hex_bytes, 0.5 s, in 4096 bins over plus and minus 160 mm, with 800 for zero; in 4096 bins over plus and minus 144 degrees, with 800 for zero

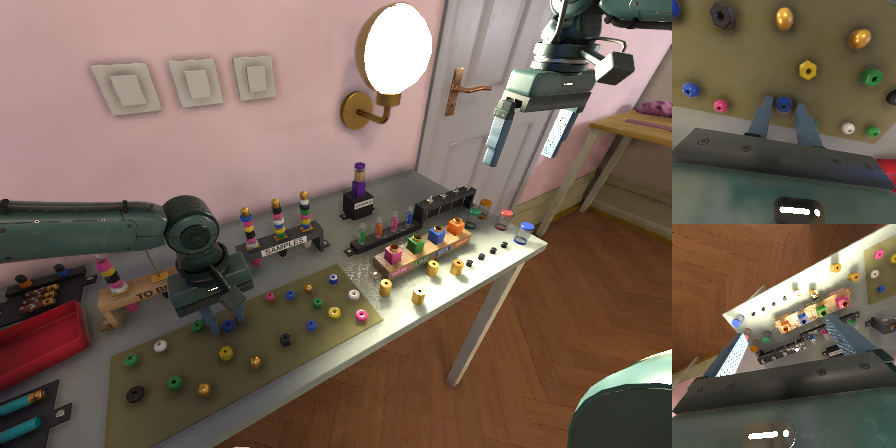R 303 177 436, 0 100 0, -96 0 -30, 110. L -191 423 295, 0 100 1, -86 0 -51, 32. Base. Camera 1208, 0 59 81, 100 0 0

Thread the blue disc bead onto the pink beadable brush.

800800800800800800000801803849800800800B63800800800
